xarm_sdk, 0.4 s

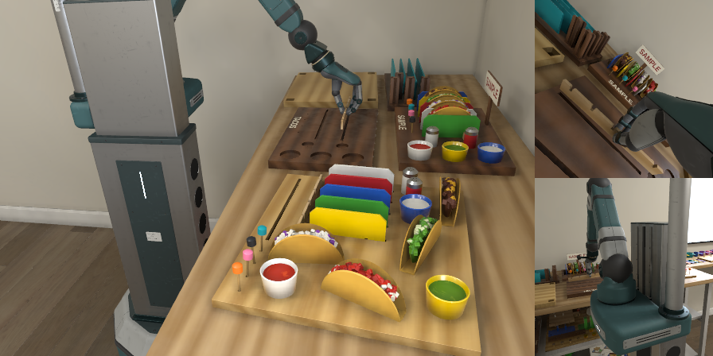R 61 -542 72, -2 -1 -100, 0 -100 1, 1, tips 15 38 124, 21 55 126, 4 54 125. Base. Camera -1150 -581 495, 86 20 -46, 19 -98 -6
arm.set_servo_cartesian([61.0, -542.2, 71.8, 179.4, 1.1, 0.0])
arm.set_gripper_position(7)
arm.move_thumb(14.8, 38.5, 124.5)
arm.move_index(20.8, 54.6, 125.5)
arm.move_middle(3.7, 53.9, 125.4)
base.move(0.0, 0.0, 0.0)

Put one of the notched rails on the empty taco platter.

arm.set_servo_cartesian([61.4, -542.7, 57.8, 178.6, 0.9, 0.0])
arm.set_gripper_position(0)
arm.move_thumb(15.1, 46.3, 121.8)
arm.move_index(21.2, 50.6, 123.7)
arm.move_middle(4.1, 50.3, 123.7)
